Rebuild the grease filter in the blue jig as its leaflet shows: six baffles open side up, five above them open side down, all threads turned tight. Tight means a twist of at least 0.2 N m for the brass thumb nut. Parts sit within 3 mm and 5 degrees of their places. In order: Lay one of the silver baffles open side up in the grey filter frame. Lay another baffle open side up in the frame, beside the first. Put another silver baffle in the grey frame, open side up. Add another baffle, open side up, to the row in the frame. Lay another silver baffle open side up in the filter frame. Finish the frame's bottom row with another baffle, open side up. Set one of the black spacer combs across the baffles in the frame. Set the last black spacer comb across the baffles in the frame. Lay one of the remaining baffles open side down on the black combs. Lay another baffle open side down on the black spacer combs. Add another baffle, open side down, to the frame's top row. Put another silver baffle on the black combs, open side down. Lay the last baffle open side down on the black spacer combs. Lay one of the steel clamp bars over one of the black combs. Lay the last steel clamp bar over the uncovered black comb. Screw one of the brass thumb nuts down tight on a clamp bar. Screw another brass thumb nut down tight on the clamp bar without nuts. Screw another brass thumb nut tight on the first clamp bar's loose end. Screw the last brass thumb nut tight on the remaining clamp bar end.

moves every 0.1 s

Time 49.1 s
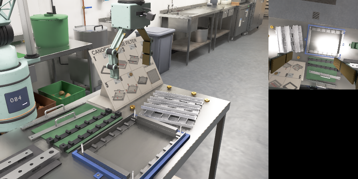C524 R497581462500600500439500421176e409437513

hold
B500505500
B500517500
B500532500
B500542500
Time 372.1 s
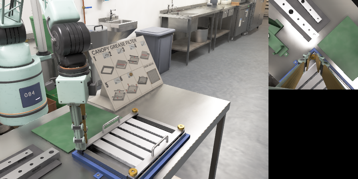C524 R455626418500600500507500600024e406455482

R500499500500543500500
R500499500500542499500
R500499500500537499500
R500499500500522500500
hold
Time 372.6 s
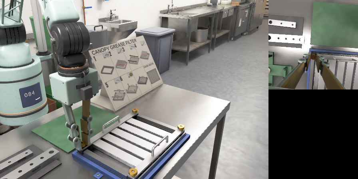C524 R455626418500600500566500575024e406455482

hold
R500499500500500499500
hold
R500499500500500500510
R500499500500499500508
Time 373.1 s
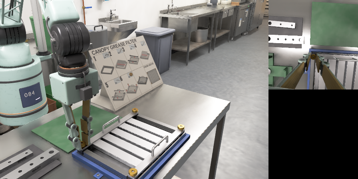C524 R455626418500600500567500574024e406455482

R500499500500493500500
R500499500500478500500
R500500500500464500500
R500500500500458500500
R500500500500457500500
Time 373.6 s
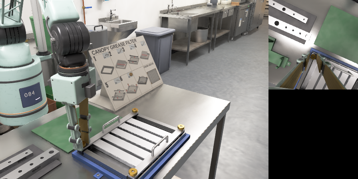C524 R455625418500600500528500596032e406455482

R500500500500457500500
R500500500500457500500
R500500500500457500500
R500500500500457500500
R500500500500458500500
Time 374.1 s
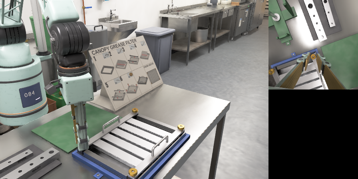C524 R455625418500600500452500588032e406455482

R500500500500458500500
R500500500500458501500
R499500500500457501500
R500500500500457500500
R500500500500457500500
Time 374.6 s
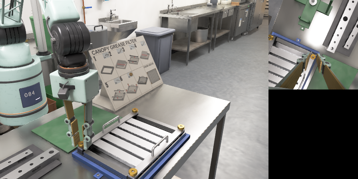C524 R455625418500600500404500529032e406455482

R500500500500458500500
R500501500500458500500
R500500500500458500500
R500500500500457500500
R500500500500457500500
